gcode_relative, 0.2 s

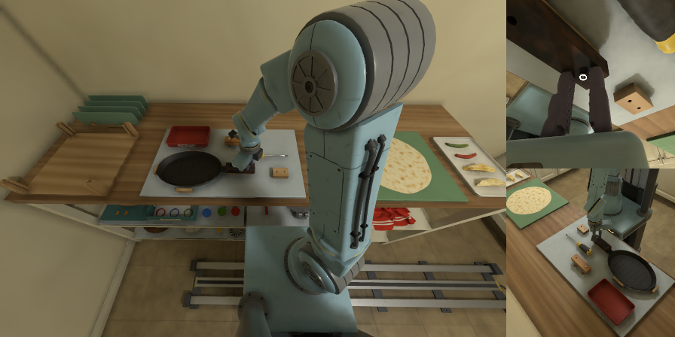R 382 200 72, 0 0 -100, 84 -55 0, 17. Camera 11 185 590, 55 0 -83, 1 -100 0

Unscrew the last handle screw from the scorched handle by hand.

G91 G1 X-2.0 Y1.0 Z-0.2 A0.0 B0.0 C1.3 S0.4
